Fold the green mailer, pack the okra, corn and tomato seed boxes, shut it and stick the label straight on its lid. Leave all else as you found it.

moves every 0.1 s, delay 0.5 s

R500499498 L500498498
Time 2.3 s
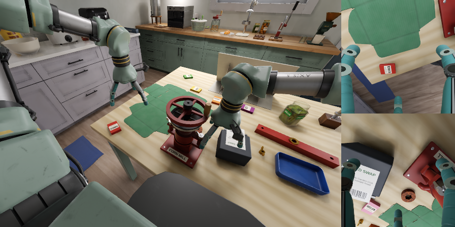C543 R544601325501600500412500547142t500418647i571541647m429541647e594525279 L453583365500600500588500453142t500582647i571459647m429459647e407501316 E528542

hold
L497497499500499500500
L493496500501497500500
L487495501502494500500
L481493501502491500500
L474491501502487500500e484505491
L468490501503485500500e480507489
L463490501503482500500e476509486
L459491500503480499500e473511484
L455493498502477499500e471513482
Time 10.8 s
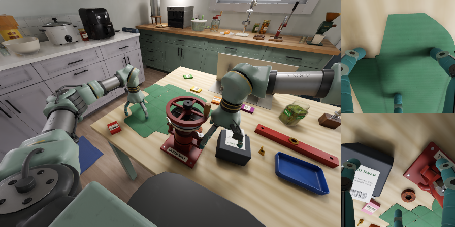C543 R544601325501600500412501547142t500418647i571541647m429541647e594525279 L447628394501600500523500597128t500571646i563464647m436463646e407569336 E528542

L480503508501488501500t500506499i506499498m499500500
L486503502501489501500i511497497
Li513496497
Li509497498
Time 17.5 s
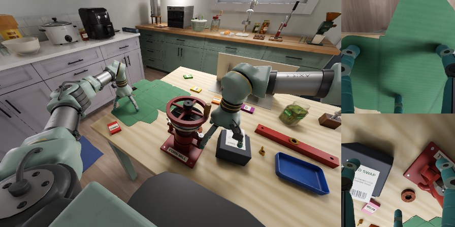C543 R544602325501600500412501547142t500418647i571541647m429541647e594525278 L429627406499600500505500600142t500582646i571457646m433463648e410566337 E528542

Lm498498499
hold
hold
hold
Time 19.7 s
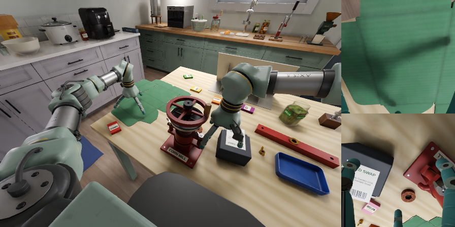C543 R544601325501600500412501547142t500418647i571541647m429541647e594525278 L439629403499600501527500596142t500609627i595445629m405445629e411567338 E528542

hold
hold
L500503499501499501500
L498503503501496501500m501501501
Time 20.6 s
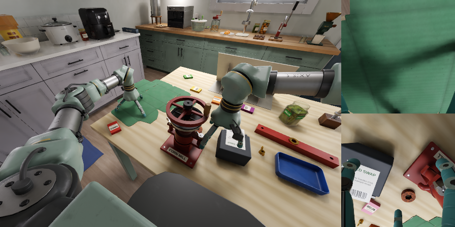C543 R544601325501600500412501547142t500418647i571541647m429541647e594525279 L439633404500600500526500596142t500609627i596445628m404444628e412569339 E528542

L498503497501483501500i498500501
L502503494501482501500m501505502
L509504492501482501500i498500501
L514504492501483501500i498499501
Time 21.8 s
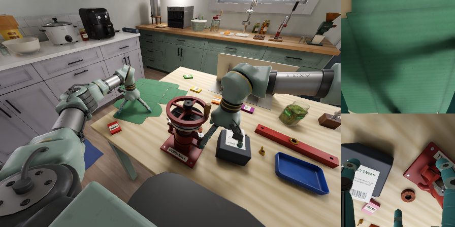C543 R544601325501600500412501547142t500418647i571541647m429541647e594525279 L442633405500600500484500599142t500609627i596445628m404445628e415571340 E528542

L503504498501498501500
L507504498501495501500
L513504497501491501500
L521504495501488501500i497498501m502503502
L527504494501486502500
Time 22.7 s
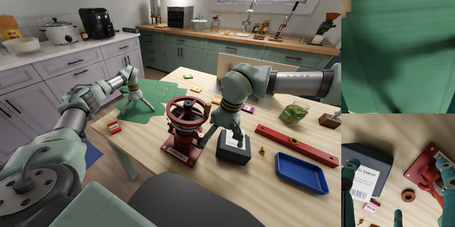C543 R544601325501600500412501547142t500418647i571541647m429541647e594525279 L446633404500600500476500597142t500609627i596445628m404445629e416571340 E528542

L537505485501480502500
L537504485501479502500i498500501
L536505487501479502500m500500501
L537505490501478502500m501500500
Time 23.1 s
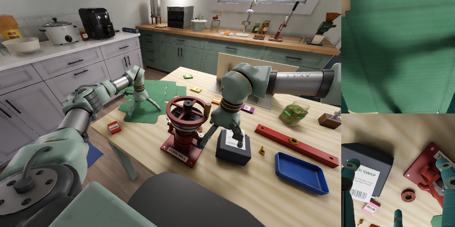C543 R544601325501600500412501547142t500418647i571541647m429541647e594525279 L456633402500600500461500592142t500609627i595444628m405446630e419573341 E528542

L538505494501478502500m501500501
L540504498501478502500
L540505501501478502500
L540504504501478501500i499499501
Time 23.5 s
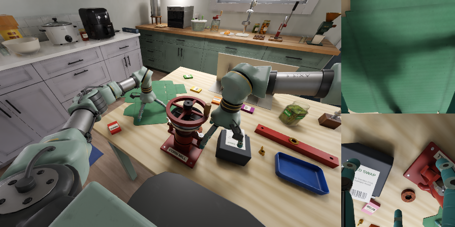C543 R544601325501600500412501547142t500418647i571541647m429541647e594525279 L467633398500600500442500582142t500609627i595444629m405446629e424575342 E528542

L539504504502478501500
L538504504502478501500
L537504503501479502500i497501502
L535504501501480501500m502503502
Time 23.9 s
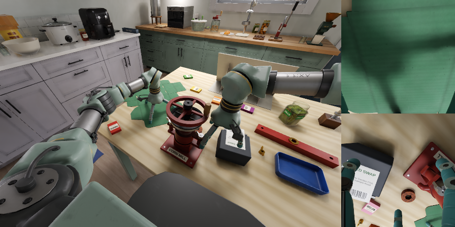C543 R544601325501600500412501547142t500418647i571541647m429541647e594525279 L479633397500600500426500567142t500609627i595445629m404444628e432576345 E528542

L533504500501480501500i496501503
L530505499501481501500m502503502
L527505499501482502500
L525505499500483502500i496500503m501501501
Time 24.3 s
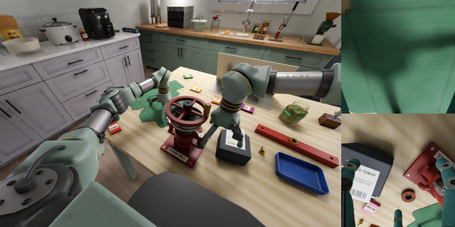C543 R544601325501600500412501547142t500418647i571541647m429541647e594525279 L490633399500600500413500549142t500609627i597444627m404444628e443577346 E528542

L522505499500484502500i495500503
L519505499500485502500m501500501
L513505499501489502500
Li495499502
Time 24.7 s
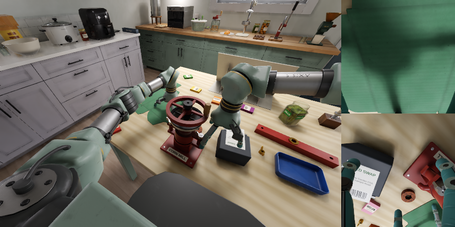C543 R544601325501600500412501547142t500418647i571541647m429541647e594525279 L500633399501600501405500531142t500609627i597445628m405446629e453577346 E528542

Lm502500502
hold
Li495497502m503500502
L501505499i496496501
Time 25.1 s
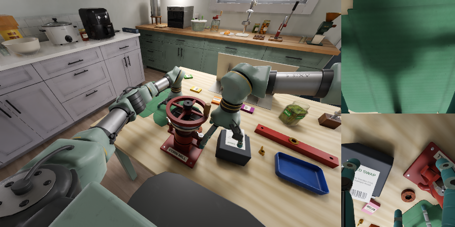C543 R544601325501600500412501547142t500418647i571541647m429541647e594525279 L506633400500600500401500517142t500609627i596446629m404446628e460576346 E528542

L501504499
L501499499i496496501
R502498498 L501492498i495496501
R511492492 L501481498e501484504
R522484485 L500469497e497473506
R531478477 L492454490501502501500i502499499m499500500e480463507
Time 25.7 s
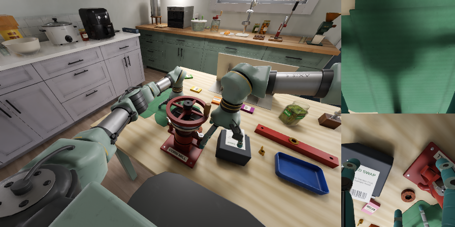C543 R544601325501600500412501547142t500418647i571541647m429541647e594525279 L507633400500600500401500515142t500609627i596446629m404445628e461576346 E528542

R535476473 L482443481500505500500i505501498m499500499
R534478470 L473439471500507500500i505502498m499500499
R532480467 L467442465500508500500
R530484463500500500500 L462450459500509501500
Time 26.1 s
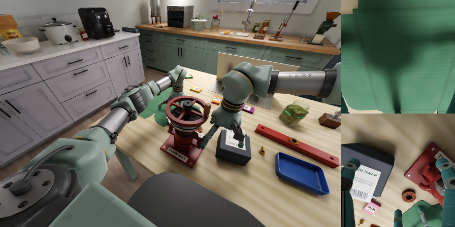C543 R546600323501600500412501547142t500418647i571541647m429541647e596524276 L507629399499600500401499514142t500609627i590443631m406445630e460573346 E528542

R528488460 L459458453499509501500
R526491457 L456467448499509501500
R524493456 L454474444499509501500
R523494455 L453479442499509500500
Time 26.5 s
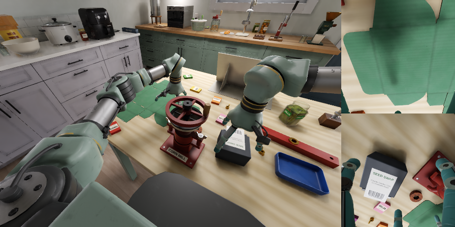C543 R556593315500600500412500547142t500418647i571541647m429541647e605519266 L500612393499600502402499520142t500609627i595444629m405445629e446561348 E528542

R522495455 L453481442499509500500
R522495455 L453482442499509500500
R522495455 L453482442499509501500
R523495455 L453483441499509501500
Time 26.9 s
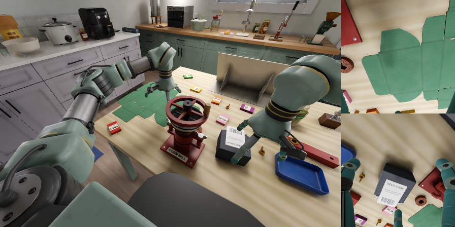C543 R565590302500600501412500547142t500418647i571541647m429541647e615517254 L487601378498600502404498529142t500609627i595445629m405445629e427556345 E528542

R522495457 L455484444499509501500
R516496468 L467488459
R509497481 L481492476
hold
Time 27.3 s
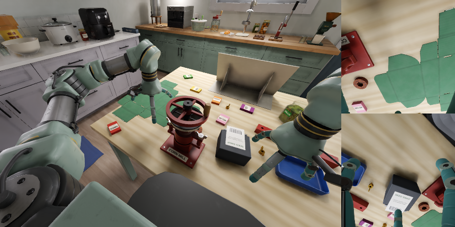C543 R572589289500600500412500547142t500418647i571541647m429541647e623517241 L473595361499600502408498538142t500609627i595445629m405445629e409554338 E528542

hold
hold
hold
hold
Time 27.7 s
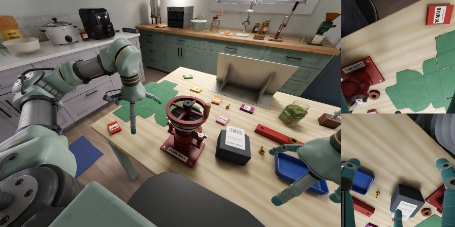C543 R577588279500600501412500547142t500418647i571541647m429541647e628518230 L461591347498600502411498545142t500609627i595445629m405445629e397552331 E528542

hold
R500498498
R500498498
hold
